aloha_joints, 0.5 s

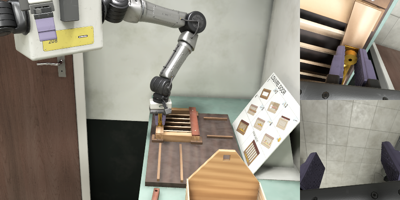R joints 117 50 -91 102 -73 98 -15, 502 -250 631, 13 6 -99, 93 -36 10, 94. L joints 55 73 -123 124 30 -49 -134, 199 366 85, 0 1 -100, -54 -84 0, 19. Torso joints 526. Base. Camera 1348 -591 840, -72 56 -40, 61 79 2
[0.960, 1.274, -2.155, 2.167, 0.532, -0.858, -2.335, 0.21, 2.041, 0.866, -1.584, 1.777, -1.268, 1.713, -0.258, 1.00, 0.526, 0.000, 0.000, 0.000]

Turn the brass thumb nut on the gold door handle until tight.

[0.844, 1.289, -2.013, 2.167, 0.558, -0.888, -1.741, 0.37, 2.041, 0.866, -1.584, 1.776, -1.268, 1.713, -0.259, 1.00, 0.526, 0.000, 0.000, 0.000]
